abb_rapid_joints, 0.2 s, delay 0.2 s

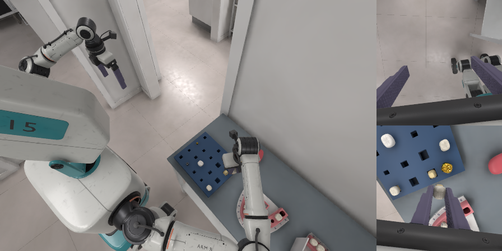R joints 92 70 -84 107 -87 97 -9, 424 -358 973, 0 1 -100, 73 -68 -1, 24. L joints 125 61 -95 100 112 -112 43, 400 330 1145, 0 0 -100, 0 -100 0, 128. Torso joints 362. Base. Camera 131 -388 1786, 37 35 -86, 62 -78 -5
T_ROB_R: MoveAbsJ [92.2,69.7,-84.3,106.9,-86.6,96.9,-9.5], vmax, fine, tool0;
T_ROB_R: g_MoveTo 23.6;
T_ROB_L: MoveAbsJ [125.3,61.3,-94.6,100.3,112.5,-112.5,42.9], vmax, fine, tool0;
T_ROB_L: g_MoveTo 128.0;
Set_torso [362.3];
Set_base [0.0,0.0,0.0];

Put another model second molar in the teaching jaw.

T_ROB_R: MoveAbsJ [91.3,75.7,-83.5,103.5,-87.7,97.3,-1.8], vmax, fine, tool0;
T_ROB_R: g_MoveTo 18.6;
Set_base [-0.2,0.0,0.0];
